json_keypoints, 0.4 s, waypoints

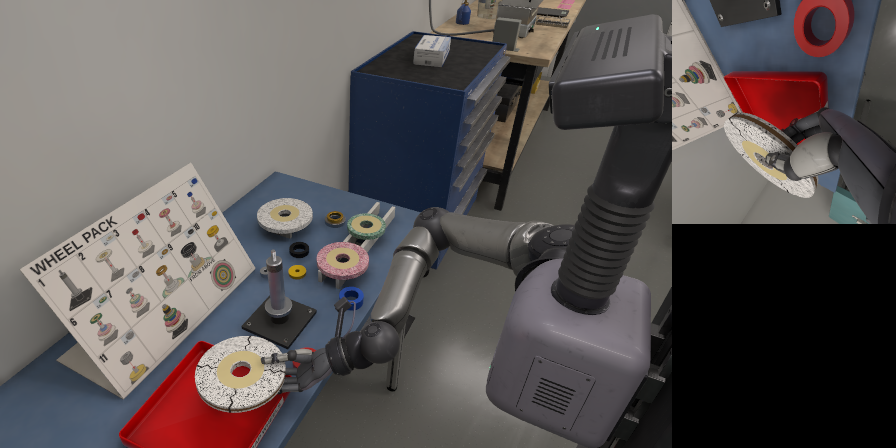R 472 118 111, 80 55 26, 21 15 -97, 8, tips 14 30 104, 18 50 105, 4 51 105, -10 50 102. Base. Camera 110 536 806, 38 -71 -59, -88 -47 0
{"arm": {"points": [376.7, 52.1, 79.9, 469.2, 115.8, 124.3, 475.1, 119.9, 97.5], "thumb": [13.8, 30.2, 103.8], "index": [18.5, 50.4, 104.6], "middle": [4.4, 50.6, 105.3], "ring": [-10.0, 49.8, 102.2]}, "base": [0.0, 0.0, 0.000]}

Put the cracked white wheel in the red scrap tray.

{"arm": {"points": [381.5, 56.0, 77.8, 474.8, 120.1, 118.7, 479.1, 123.1, 99.4], "thumb": [16.8, 58.8, 87.9], "index": [16.8, 33.5, 97.6], "middle": [4.3, 38.4, 99.9], "ring": [-9.6, 45.9, 101.0]}, "base": [64.6, 45.7, 0.000]}
